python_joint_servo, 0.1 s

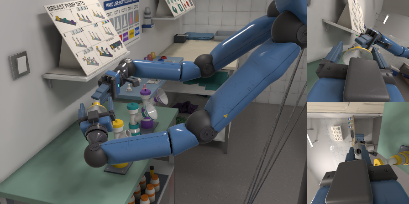R joints -23 50 48 68 -62 7, 687 235 1078, 15 95 -27, 15 -29 -95, 22. L joints 25 36 49 108 -91 -84, 678 257 1069, 41 -86 31, -91 -37 19, 88. Torso joints 671. Base. Camera 189 1126 1485, 28 -88 -39, -95 -30 -2
right.servo_j([-0.396, 0.870, 0.845, 1.181, -1.091, 0.126])
right.gripper.move(0.022)
left.servo_j([0.431, 0.631, 0.857, 1.885, -1.583, -1.457])
left.gripper.move(0.088)
torso.move(0.671)
base.move(0.000, 0.000, 0.000)

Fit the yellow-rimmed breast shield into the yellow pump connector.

right.gripper.move(0.000)
left.servo_j([0.420, 0.628, 0.869, 1.887, -1.569, -1.452])
